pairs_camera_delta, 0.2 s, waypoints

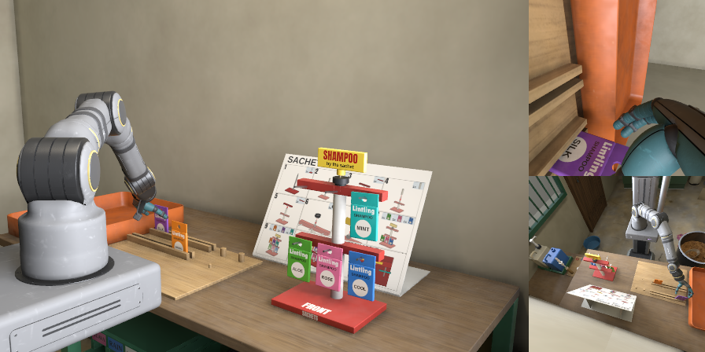R -319 111 1512, 46 56 69, -77 -13 62, 68, tips 13 -1 104, 18 80 105, 4 80 105. Base. Camera 481, 1 -98 -19

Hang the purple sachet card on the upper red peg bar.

position x=+11 y=+12 z=+15 rotation rx=-0.3 ry=-0.1 rz=-0.4 grip=-1 thumb thumb_x=+0 thumb_y=+0 thumb_z=+0 index index_x=+0 index_y=+0 index_z=+0 middle middle_x=+0 middle_y=+0 middle_z=+0 | base forward=+0 left=-1 turn_left=+0.0
